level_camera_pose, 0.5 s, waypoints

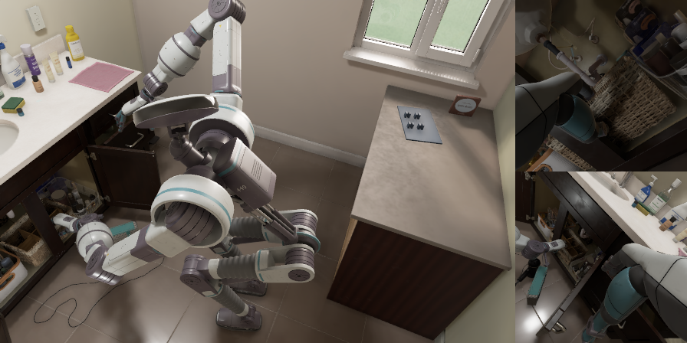R -504 1081 1375, 1 100 0, -100 1 -8, 119, tips 21 -14 152, 30 130 154, 6 130 155. L -899 1533 1089, -57 82 -7, 79 52 -32, 14, tips 21 -45 153, 29 -81 154, 5 -76 154. Base. Camera 1758, 4 70 72, 100 -6 0
R374770594501600500400501492119t500500500i500500500m500500500 L275883522443582493579552468014t500500500i500500500m500500500 B500500500

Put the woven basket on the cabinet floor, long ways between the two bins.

L276871525443582493579553468038t500514500i500489501m501491500
